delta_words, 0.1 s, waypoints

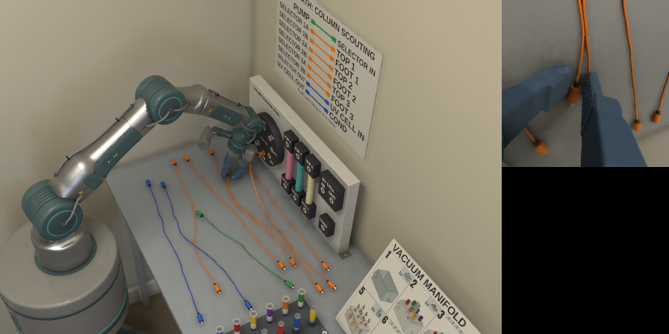R -85 1431 1485, -32 95 2, -95 -32 5, 18. Base. Camera 1451, 0 69 73, 100 0 0

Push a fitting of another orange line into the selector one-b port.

R left 2 down 6 tipright 1 B500501500
